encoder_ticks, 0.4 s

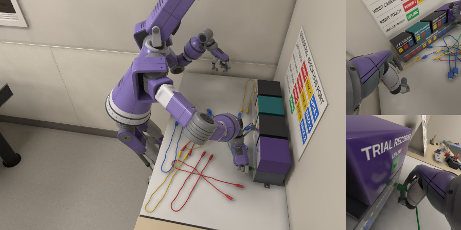R joints 109 64 -123 109 -137 87 -14, 446 -424 24, 32 -9 -94, -18 -98 4, 5, tips 18 33 106, 18 60 108, 6 45 63, -10 43 56. L joints 41 25 0 134 49 -105 10, 421 153 169, -2 -17 -98, -89 45 -7, 14, tips 17 -26 107, 17 -68 108, 6 -43 74, -10 -40 66. Torso joints 466. Base. Camera 93 -1096 1041, 2 72 -69, 100 -6 -3
3294,2777,648,3284,489,3038,1889,5,18,33,106,18,60,108,6,45,63,-10,43,56,2516,2327,2043,3567,2609,859,2164,14,17,-26,107,17,-68,108,6,-43,74,-10,-40,66,466,0,0,2048

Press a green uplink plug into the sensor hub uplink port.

3294,2773,651,3273,493,3033,1882,0,21,55,92,23,39,93,6,45,63,-10,43,56,2516,2327,2042,3566,2609,860,2164,14,17,-26,106,17,-68,108,6,-44,74,-10,-40,65,466,0,0,2048
